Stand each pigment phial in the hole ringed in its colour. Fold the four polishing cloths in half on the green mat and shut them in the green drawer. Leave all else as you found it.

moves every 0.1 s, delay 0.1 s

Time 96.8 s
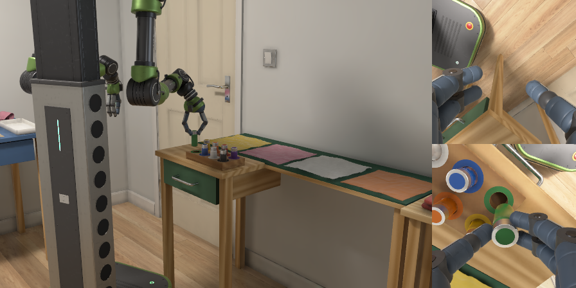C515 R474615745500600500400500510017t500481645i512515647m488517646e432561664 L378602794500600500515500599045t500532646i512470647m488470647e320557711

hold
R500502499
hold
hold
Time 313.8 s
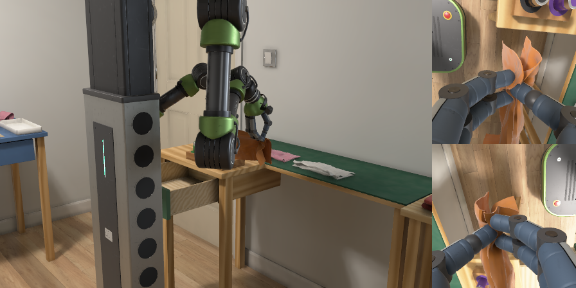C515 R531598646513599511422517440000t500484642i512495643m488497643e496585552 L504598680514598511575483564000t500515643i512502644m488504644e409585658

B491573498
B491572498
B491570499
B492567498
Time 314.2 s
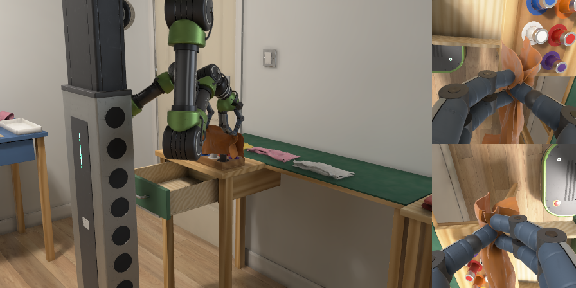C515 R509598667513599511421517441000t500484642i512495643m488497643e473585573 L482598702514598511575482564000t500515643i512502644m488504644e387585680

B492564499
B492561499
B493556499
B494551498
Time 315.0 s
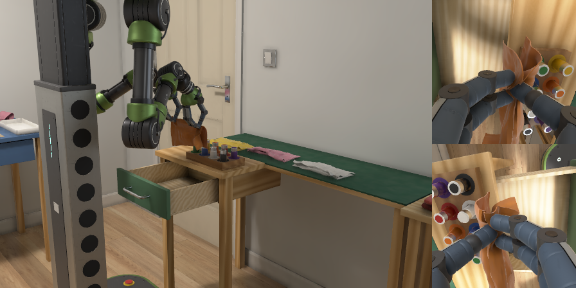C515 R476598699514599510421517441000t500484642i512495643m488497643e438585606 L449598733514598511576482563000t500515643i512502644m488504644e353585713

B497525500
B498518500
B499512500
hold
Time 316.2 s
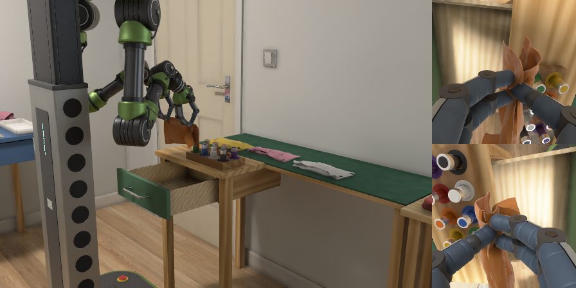C515 R469598706513599510421517441000t500484642i512495643m488497643e430585615 L442598740514598511576482563000t500515643i512502644m488504644e344585722

R500501499 L500501499
R499503500 L499503500
R499506500 L499506500
R499509500 L498509500
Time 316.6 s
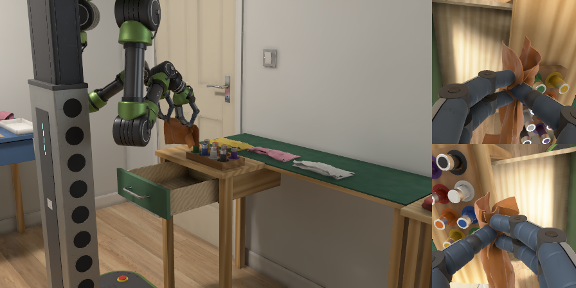C515 R469599706513599510421517441000t500484642i512495643m488497643e430585615 L442599740514598511576482563000t500515643i512502644m488504644e344585722

R499513500501500499500 L498513500501500499500
R499517501 L498517500
R498522501501499499500 L498521500
R498525501501499499500 L497524500501499499500
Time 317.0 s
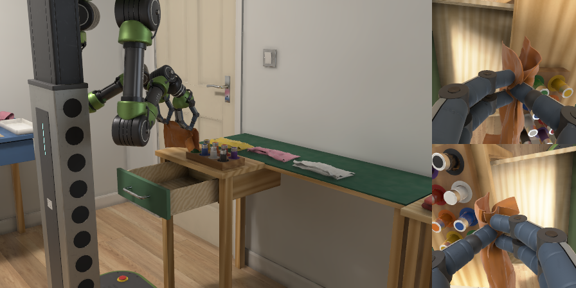C515 R469603706514598511421518441000t500484642i512495643m488497643e429585612 L442603740515598511576482563000t500515643i512502644m488504644e341584722

R498528501501499499500 L496528500501499499500
R498529501501499498500 L497529500501499498500
R498531501 L497531501
R498531502502499498500 L497531501501499498500
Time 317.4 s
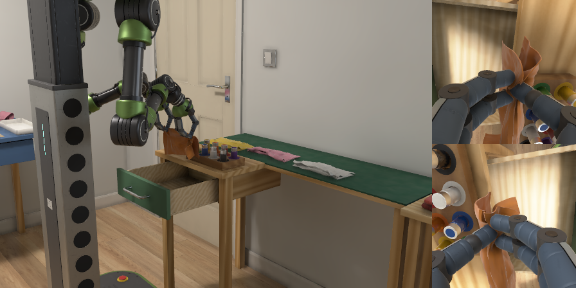C515 R468612706515598512422519441000t500484642i512495643m488497643e429584609 L441612741516598513575480563000t500515643i512502644m488504644e337583722

R498532502 L497532501
R499532502 L497532501501499498500
R499532502501500499500 L498532501
R500532502501500498500 L499532501501500498500
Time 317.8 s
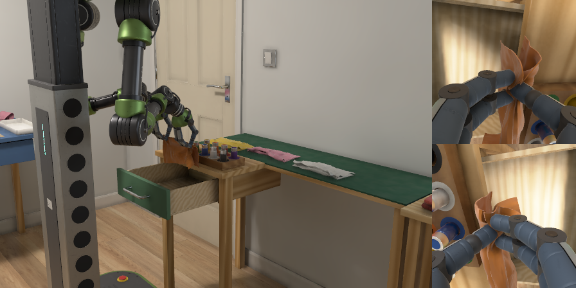C515 R468622707516598513423521440000t500484642i512495643m488497643e429583606 L440622741517598513574478564000t500515643i512502644m488504644e333582722

R501532502502499498500 L500532502
R502532502 L501532502502500499500
R503532503 L503531503
R503532503 L504531503501499499500
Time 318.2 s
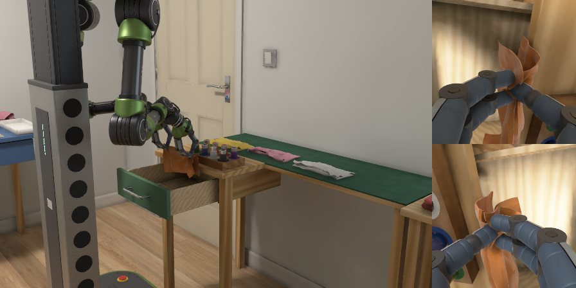C515 R468632708518597515423523440000t500484642i512495643m488497643e429582605 L441632742518597515574477564000t500515643i512502644m488504644e331581722

R503531503 L504531503
R503532502 L502532502
R501531500 L500532500
R498531498500500499500 L498531498
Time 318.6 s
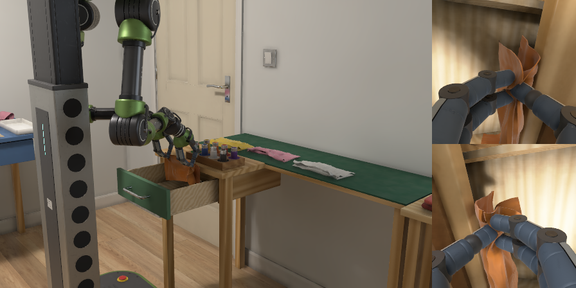C515 R469642709518597515423524440000t500484642i512495643m488497643e429583606 L442642743519597515573476564000t500515643i512502644m488504644e333582722

R494530495 L494530496
R491530493 L491529493
R489528490 L488528491
R487527489 L487527489
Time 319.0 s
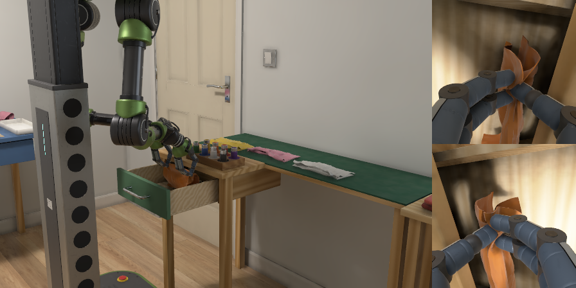C515 R468652708519597515424524440000t500484642i512495643m488497643e429583606 L440652741519597515573476564000t500515643i512502644m488504644e333582722

R485526488499500501500 L485526488499500501500
R484525487499500502500 L484525487498501502500
R483523486498500503500 L483523486497500503500
R482522485498500504500 L482521485497500503500
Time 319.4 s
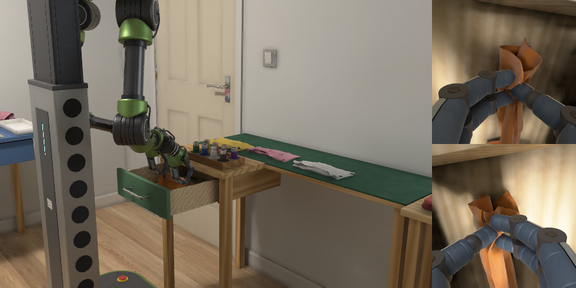C515 R463660704518597514423523440000t500484642i512495643m488497643e431582605 L436660738518597514573477564000t500515643i512502644m488504644e332581725

R482520485497500504500 L482520485497500503500
R483518485497500504500 L482518485497500503500
R484514486497500503500 L483515487497500503500
R485512487497500503500 L485511488498500503500
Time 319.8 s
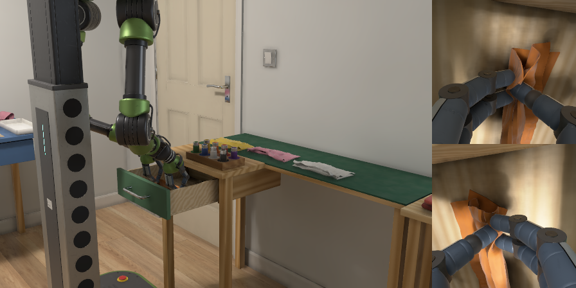C515 R458667699514598512423518439000t500484642i512495643m488497643e433582603 L430667733514598511574482565000t500515643i512502644m488504644e331581728

R487509489 L487508489498500503500
R489506491498500502500 L489506491
R492504494499500502500 L492504493498500502500
R494502496 L494503495
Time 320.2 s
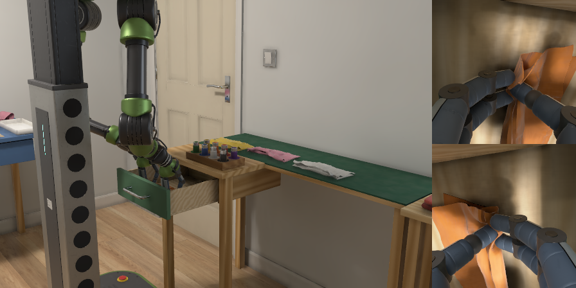C515 R454669696512599509422515439000t500484642i512495643m488497643e435581602 L426669730512599509574485565000t500515643i512502644m488504644e330580730

R496501497
hold
R499500499
hold
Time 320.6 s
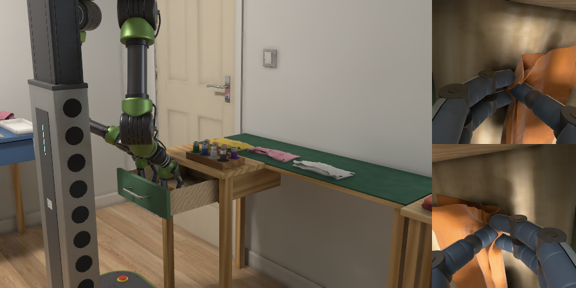C515 R453670695511599509422514439000t500484642i512495643m488497643e436581601 L425670729511599508574486565000t500515643i512502644m488504644e330580731

hold
hold
R500500500
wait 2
Rt500521490i500487492m500487492 Lt500477488i500514491m500515490
R500500499499500501500t500511496i500502498m500501498 L499499499500500501500t500488495i500500497m500500497
R499499499498500502500t500499502i500519503m500517503 L498499499499500502500t500501501i500484502m500483502
R498499499497500503500t500494503i500524503m500522503 L498499498498500503500t500507503i500479503m500477503
R498498498497500503500t500491504i500524504m500523503 L498499498497500504500t500510503i500478503m500477502
R497499498497500504500t500494502i500514502m500513501 L498498498497501504500t500507502i500487502m500486501
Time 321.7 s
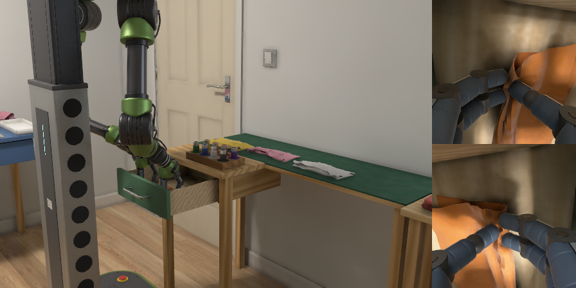C515 R452670695509599507422512439006t500485643i512508645m488508645e435581601 L424670728509599507575488565006t500514644i512491645m488492645e330580731

R498498498497500504500i500505501m500505501 L497498498497501504500i500495500m500495500
R498499498 L497499498
R498499498498500502500i500499500m500499500 L498499498499500502500i500501500
R498499498 L498499498
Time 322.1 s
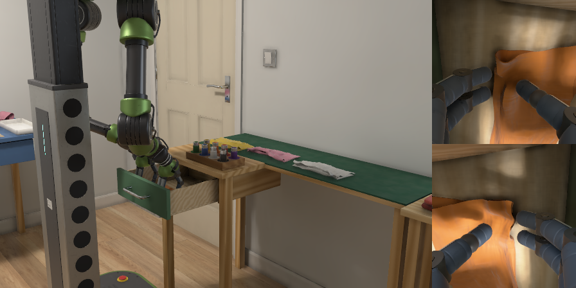C515 R452669694505600504421507438025t500479645i512521647m488521647e434581602 L424669728505600504576493565025t500521646i512479646m488479646e330580729

R498497498 L499496499
R499493499 L499493499
R500486500 L500486500
R500479500 L500480500499500500500
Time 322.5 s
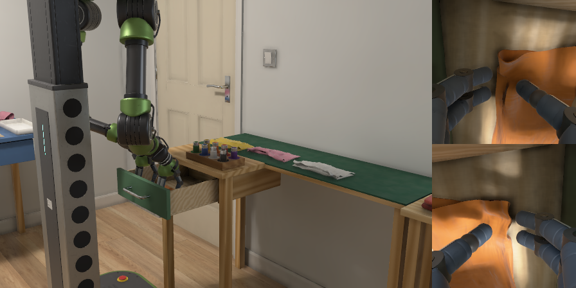C515 R451669694504600503421505438024t500479645i512520647m488520646e434581601 L423668727504600504576494565025t500521646i512480647m488480646e330580730

R501472500500500501500 L500472500499500501500
R500467500 L501467500
R501464501499500501500 L501464500
R501462501 L501462501499500501500
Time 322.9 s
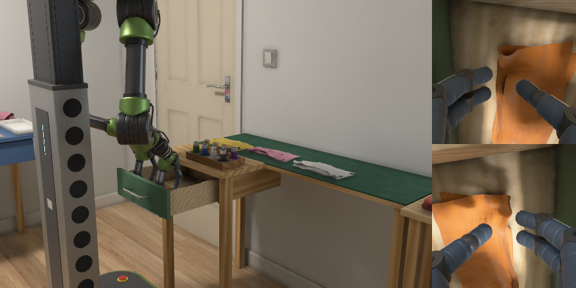C515 R451661694504600503421505438024t500479645i512520647m488520646e434580599 L423661727504600503576495565025t500521646i512480647m488480646e328579730

R502462502 L502462502
R503461503499500501500t500496500i500504500m500504500 L503461503t500504500i500496500m500496500
R505462505 L505462504
R507462506499500501500i500503500 L507462506500500501500m500497500
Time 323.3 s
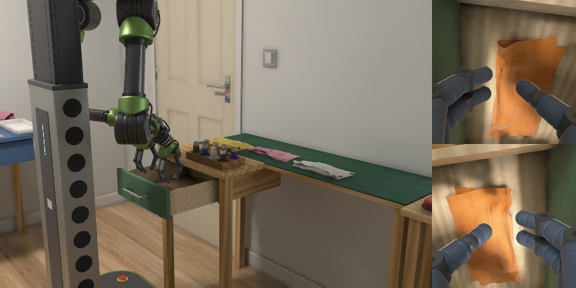C515 R452649694503600502421504438025t500478645i512521647m488520646e433580597 L424649728503600502576496565026t500522646i512479647m488479646e325578729

R510463508 L509463508
R511464509499500501500 L511464510499500501500
R513465511 L514465511499500501500
R515466512499500501500 L515466512
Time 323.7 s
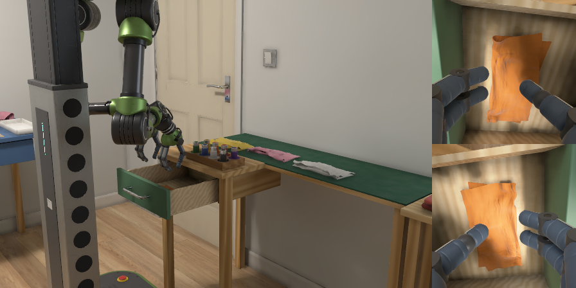C515 R454637696502600501421502438032t500475645i512524647m488524647e431580599 L426637730502600502576497565032t500525646i512476647m488476646e326579726

R517467513 L516467513499500501500
R517469514 L517469514
R516472513 L516472513
R514476512499500501500 L515476512500500501500
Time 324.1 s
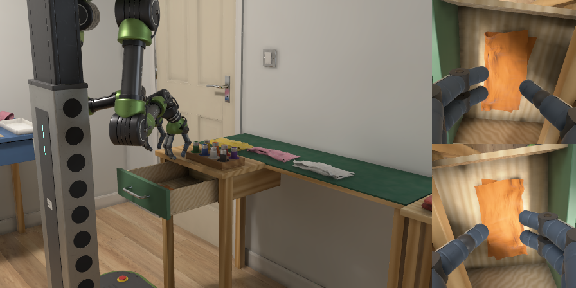C515 R459627700501600501421501438032t500475645i512524647m488524647e429583605 L431627734501600501576499565032t500525646i512476647m488476646e332581722

R511482509 L511481509
R508487506 L507487506
L504492503
hold
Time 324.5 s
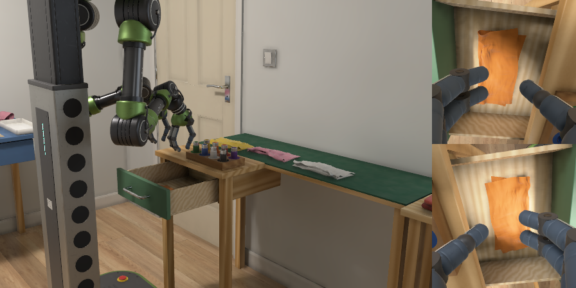C515 R463621704500600500421500438032t500475645i512524647m488524647e428584612 L435620737500600500576499565032t500525646i512476647m488476646e338583721

hold
hold
hold
B500498500
B502492500
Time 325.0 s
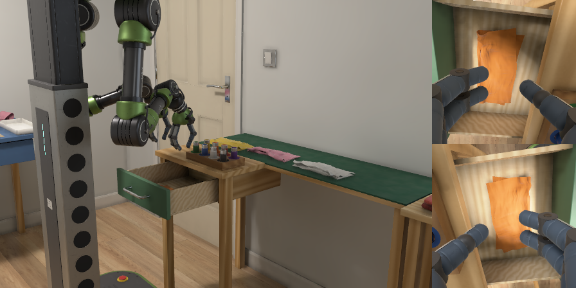C515 R464620704500600500421500438032t500475645i512524647m488524647e428585613 L436619738500600501576499565032t500525646i512476647m488476646e339584720

B503483500
B505473501
B507465501
B509457501
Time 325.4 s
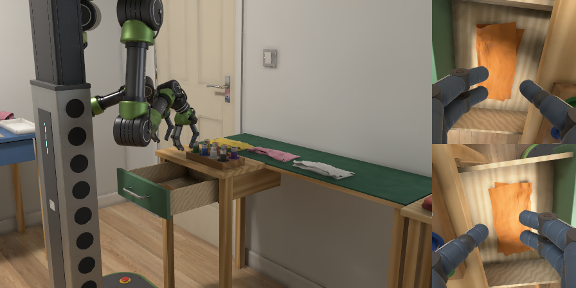C515 R468620701500600499421500438032t500475645i512524647m488524647e433585608 L440620734501600500575499566032t500525646i512476647m488476646e343584716

B510450501
B510444501
R500499500 B511439501
B512434501
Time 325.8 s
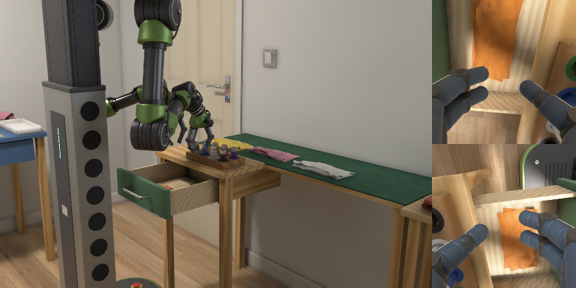C515 R484620687500600500421500438032t500475645i512524647m488524647e449585595 L456620720500600500575499566032t500525646i512476647m488476646e359584703

B514431502
B514430502
B514429501
B513429501
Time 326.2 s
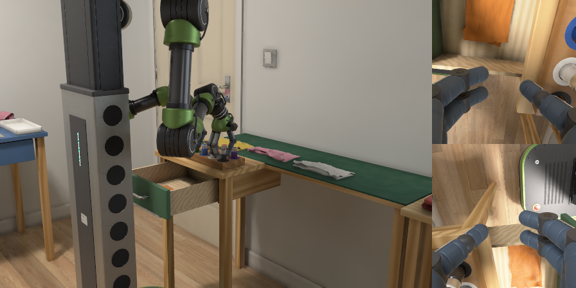C515 R506620669500600500422500438032t500475645i512524647m488524647e472585577 L478619702500600501575499566032t500525646i512476647m488476646e381584684

B513431501
B513435502
B512439501
B511444501
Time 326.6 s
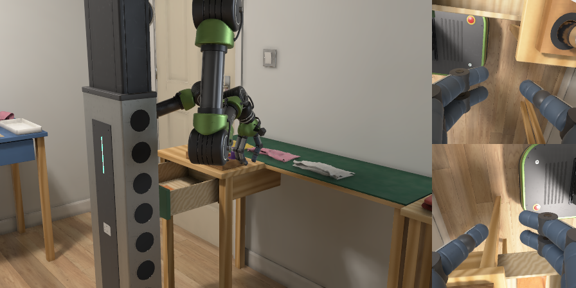C515 R529620650500600500422500437032t500475645i512524647m488524647e494585558 L500619683500600501575499566032t500525646i512476647m488476646e403584665

B510450501
B509457501
B507465501
B505473500
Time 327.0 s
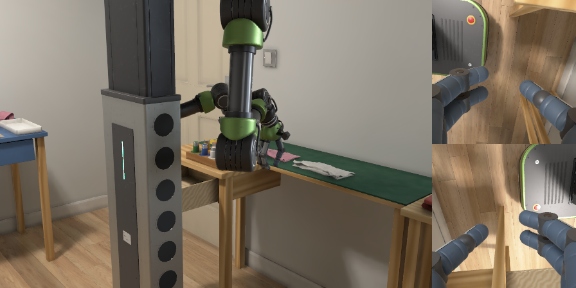C515 R546620636500600500422500437032t500475645i512524647m488524647e511585544 L517619669500600501575499567032t500525646i512476647m488476646e420584650

B503482500
B501491500
hold
hold
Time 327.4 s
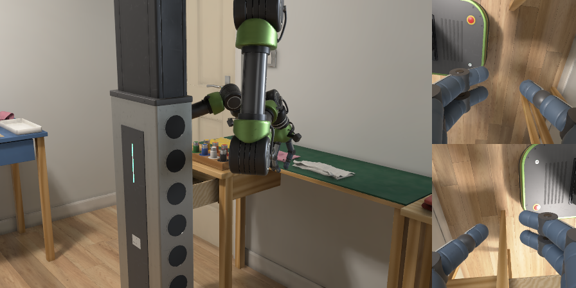C515 R552620630500600500422500437032t500475645i512524647m488524647e518585539 L524619663500600501575499567032t500525646i512476647m488476646e426584645

hold
R500500499
hold
hold
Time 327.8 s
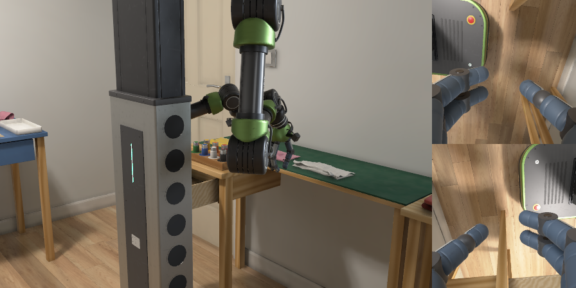C515 R551620631500600500422500437032t500475645i512524647m488524647e518585539 L523620664500600501575499567032t500525646i512476647m488476646e426584645

hold
hold
R501499502t500498500i500502500m500502500 L502500502t500501500i500499500m500498500
R505499504t500496500i500504500m500504500 L505500504t500504500i500496500m500496500
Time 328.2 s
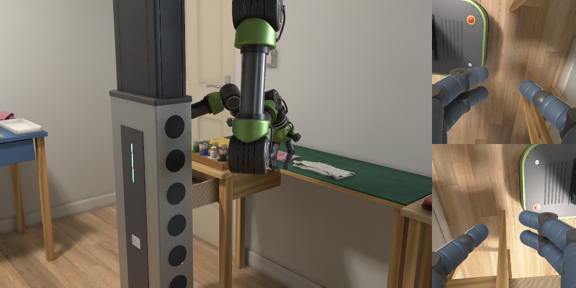C515 R552620630500600500422500437032t500475645i512524647m488524647e518585538 L523619663500600501575499567032t500525646i512476647m488476646e426584645

R511499509501500499500 L511499509501500499500
R518500513 L518499514
R525499519502500498500 L525499519502500498500
R531499524502500497500 L531499524502500497500
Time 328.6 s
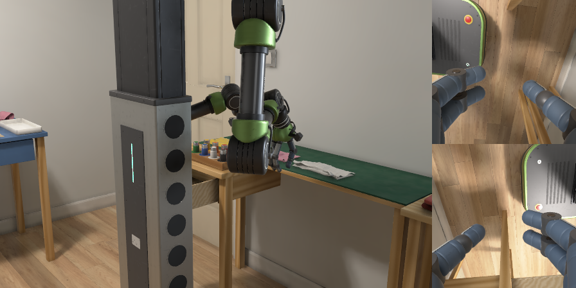C515 R554620633500600500422500437039t500471646i512527647m488527647e518585541 L526619666501600501575499567039t500529646i512472647m488473647e429584644

R536499528502500497500 L536499528503500497500
R539498531503500496500 L540498531503500497500
R541498532503501496500 L541498533503500497500
R542498532503501496500 L542498533503501496500
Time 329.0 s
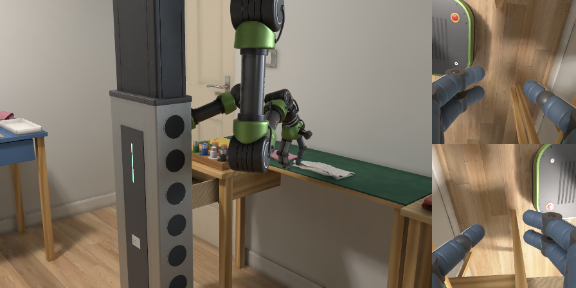C515 R565619641503600502422504437039t500471646i512528647m488528647e520587551 L537619674503600504574495567040t500529646i512472647m488472647e440587644

R542498532503500496500 L542498533503501496500
R542498532503500496500 L542498533503500496500
R541498532503500496500 L542498533503500496500
R541498532503500496500 L542498533503500496500
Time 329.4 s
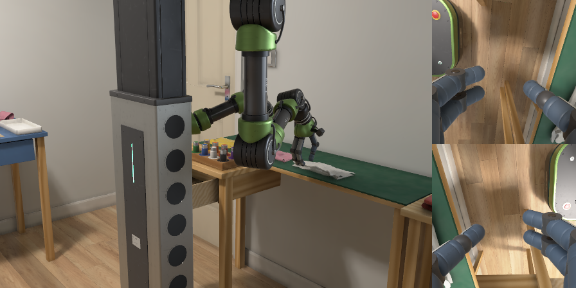C515 R579619652507600505422509438039t500471646i512528647m488528647e524588563 L550619685507600506575491566040t500529646i512472647m488472647e453588647

R541499532503500497500 L542499533503500496500
R542500532504500497500 L542500533503500496500
R541503532504501496500 L542503533503500496500
R541506532503501496500 L541506533503500496500
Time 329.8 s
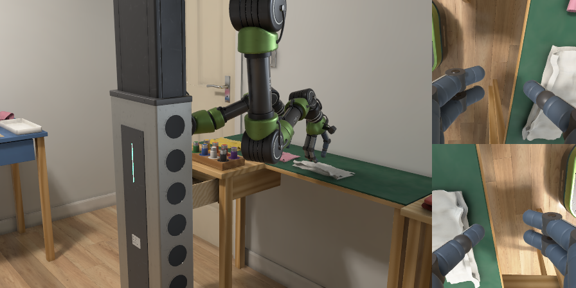C515 R592619662510599508423513438039t500471646i512528647m488528647e531587574 L564619695511599509574486566040t500529646i512472647m488472647e466587651

R540509532503501496500 L541509532503500496500
R540512531503500496500 L540512532503501496500
R539515530503500496500 L539516532503501497500
R538518530503500496500 L537519531503500497500
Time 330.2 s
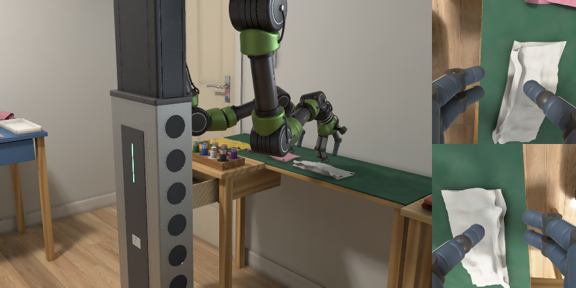C515 R605622673514598511423518439039t500471646i512528647m488528647e538584584 L577622706514598512574482565040t500529646i512472647m488472647e477584656

R535520528503500496500 L535521529503500496500
R532521526503500497500 L532521527503500496500
R528520522503500497500 L528519523
R523517519503500497500 L523516519502500497500
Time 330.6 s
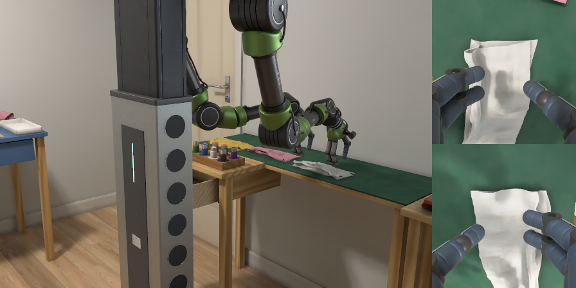C515 R617628682517598514423522440039t500471646i512528647m488528647e544580592 L589628716517597514573477564040t500529646i512472647m488472647e487580662

R516512513 L516512514
R510508509 L511508509
R506503504 L506504505501500499500
hold
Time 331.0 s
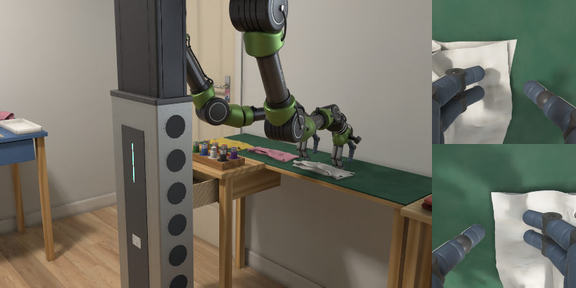C515 R623633687520597516424525440039t500471646i512528647m488528647e549577597 L596633721520597516573475564040t500529646i512472647m488472647e493577665

hold
R500499500
hold
hold
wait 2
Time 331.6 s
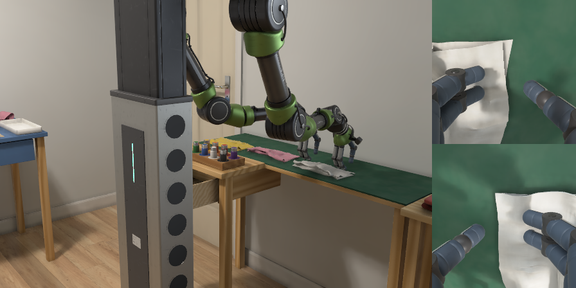C515 R624634688520597516424526440039t500471646i512528647m488528647e549576598 L597634722520597516573474564040t500529646i512472647m488472647e494576665

hold
R498498499
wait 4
R499501500 L499501500
R499503499 L499502500
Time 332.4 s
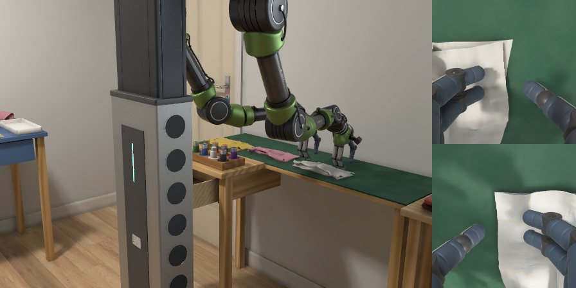C515 R624633688520597516424526440039t500471646i512528647m488528647e549576598 L597634722520597516573474564040t500529646i512472647m488472647e494576665

R500506499 L498505500
R500507499 L498506500
R500508499 L498508500
R499508499 L498508500
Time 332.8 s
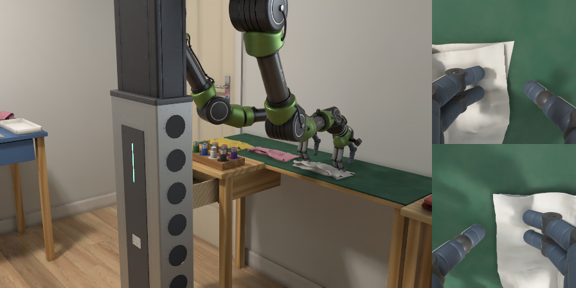C515 R624635688520597516424526440039t500471646i512528647m488528647e549576598 L596635722520597516573474564040t500529646i512472647m488472647e494576665

R499508499 L499507500
R499506500 L499505500
L499503500
hold
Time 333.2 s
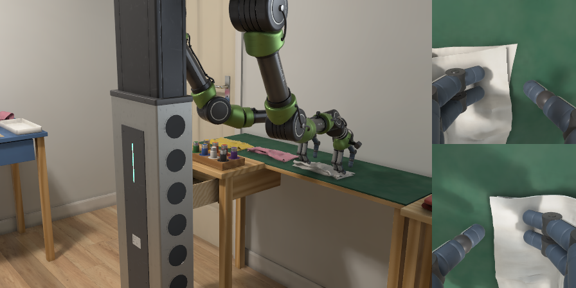C515 R624638688520597516424526440039t500471646i512528647m488528647e550576598 L596638722520597516573474564040t500529646i512472647m488472647e494576666

R500500499
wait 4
R499500500 L499500500
L500501500
R499501500 L500502500
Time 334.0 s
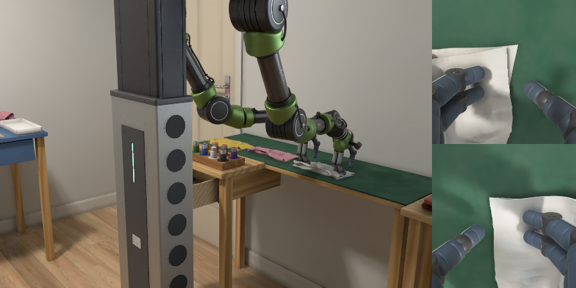C515 R624638688520597516424526440039t500471646i512528647m488528647e550576598 L596638722520597516573474564040t500529646i512472647m488472647e494576666

R500501500 L500503500
R500502500 L500503500
L500503500
R500502499 L500503500
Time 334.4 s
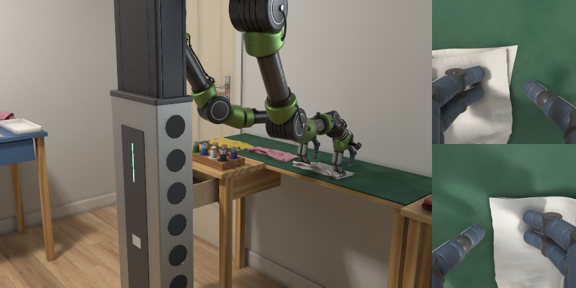C515 R624639688520597516424526440039t500471646i512528647m488528647e550576599 L596639723520597516573474564040t500529646i512472647m488472647e495576666

hold
Ri500501500
hold
hold
hold
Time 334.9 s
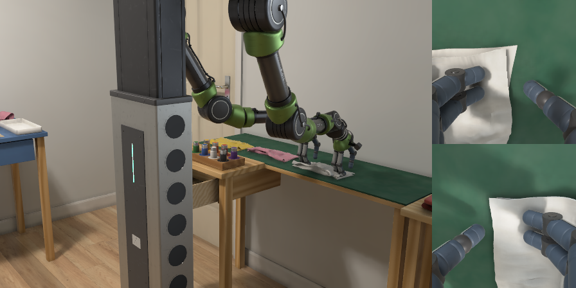C515 R624639688520597516424525440039t500471646i512528646m488528646e550576599 L597639723520597516573474564040t500529646i512472646m488472646e495576666

R500502500 L500502500
Rm500501500 L501502501m500499501
R501501501 L502502503
R502501501 L504501504
R503501502i500501501 L505501505
R503501502 L506501506
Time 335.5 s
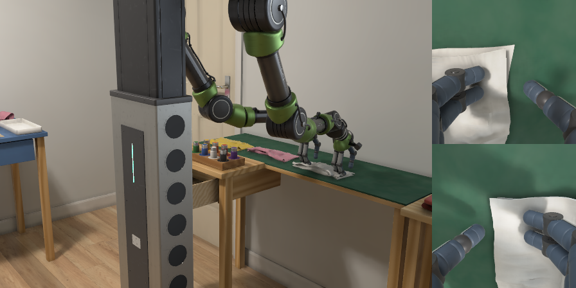C515 R624639688520597516424525440040t500471646i512528646m488528646e551575599 L597639723520597516573474564040t500529646i512472646m488472647e496575667

R503500502501500499500 L507501507
R503500502 L507500507i500500501
R503500502 L507500506m500501500
R504501502m500499500 L507500506
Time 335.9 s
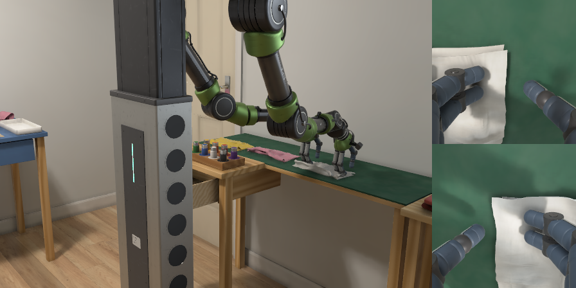C515 R625639689520597516424526440040t500471646i512529647m488529646e551575600 L600639725520597516573475564041t500529646i512472647m488471647e499573668

R504500502 L506500506m500501499
R503500502 L506500506
R503500502i500499500 L507500507
R503500502 L507499506
